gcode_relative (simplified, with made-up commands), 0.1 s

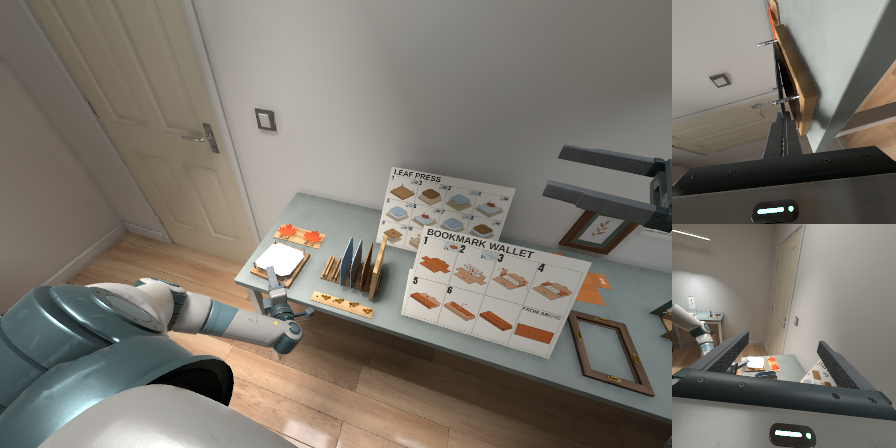R 659 -60 574, 11 99 -10, 99 -11 0, 128. L 486 544 48, 60 79 -10, -15 -2 -99, 1. Base. Camera 125 45 833, 60 39 -70, 54 -84 0

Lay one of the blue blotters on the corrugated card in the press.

T2 G91 G1 X0.0 Y0.0 Z0.0 A0.0 B0.0 C0.0 S16.3
